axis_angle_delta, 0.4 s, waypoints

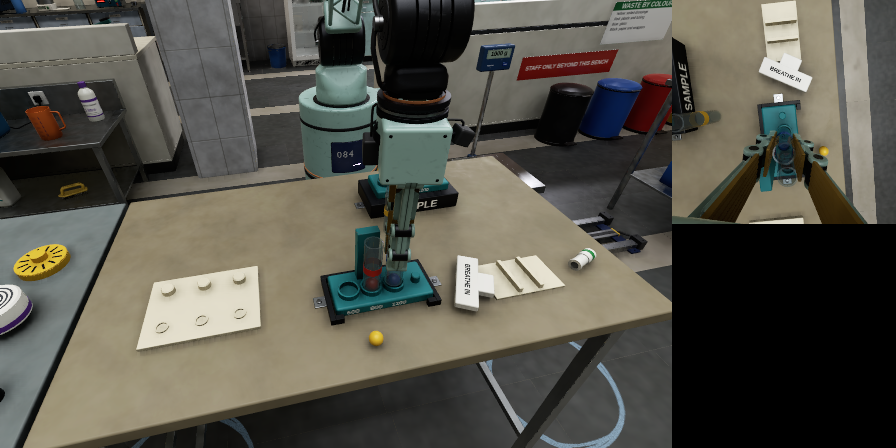R 818 -86 966, 0 0 -100, 97 -24 0, 31. Base. Camera 1230 -269 1369, -77 15 -61, 21 98 -2

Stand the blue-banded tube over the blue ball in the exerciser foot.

position: 0.0 0.0 -0.3; gripper: 2.5
base: 0.0 0.0 0.0
